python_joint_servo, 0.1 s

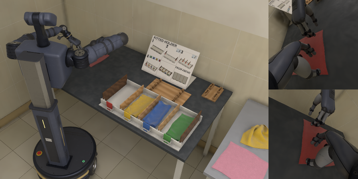R joints 98 42 -123 110 -128 30 -128, 520 -102 53, 2 2 -100, 75 66 3, 47, tips 15 16 124, 24 78 125, 6 78 125, -10 40 66, -21 39 59. L joints 70 20 -75 60 106 -69 -67, 593 35 54, -1 -3 -100, 14 99 -3, 47, tips 15 -16 124, 24 -78 126, 6 -78 126, -10 -40 66, -21 -39 60. Torso joints 681. Base. Camera -1234 -793 1336, 74 12 -66, 19 -98 2
right.servo_j([1.706, 0.726, -2.155, 1.924, -2.237, 0.526, -2.241])
right.gripper.move(0.047)
right.move_thumb(0.015, 0.016, 0.124)
right.move_index(0.024, 0.078, 0.125)
right.move_middle(0.006, 0.078, 0.125)
right.move_ring(-0.010, 0.040, 0.066)
right.move_little(-0.021, 0.039, 0.059)
left.servo_j([1.225, 0.350, -1.318, 1.052, 1.845, -1.209, -1.172])
left.gripper.move(0.047)
left.move_thumb(0.015, -0.016, 0.124)
left.move_index(0.024, -0.078, 0.126)
left.move_middle(0.006, -0.078, 0.126)
left.move_ring(-0.010, -0.040, 0.066)
left.move_little(-0.021, -0.039, 0.060)
torso.move(0.681)
base.move(0.000, 0.000, 0.000)

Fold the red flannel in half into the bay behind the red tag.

right.servo_j([1.648, 0.726, -2.140, 1.908, -2.312, 0.518, -2.214])
right.gripper.move(0.048)
right.move_middle(0.006, 0.079, 0.125)
left.servo_j([1.201, 0.341, -1.326, 1.029, 1.842, -1.189, -1.201])
